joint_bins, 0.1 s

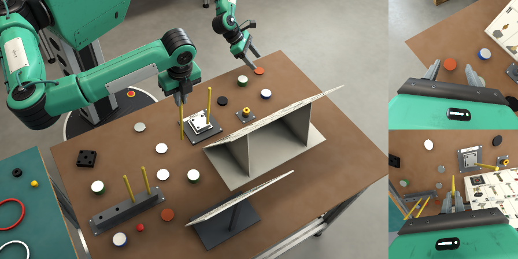R joints 96 26 -83 90 -84 100 -96, 615 -90 284, -1 0 -100, 34 94 0, 9. L joints 92 66 -123 120 23 -63 -77, 582 395 62, 67 24 -70, 35 -94 1, 64. Torso joints 605. Camera 1061 -548 1080, -36 42 -83, 76 65 0

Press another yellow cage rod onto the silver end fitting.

128 119 128 122 127 127 132 0 128 128 128 128 128 128 128 149 128
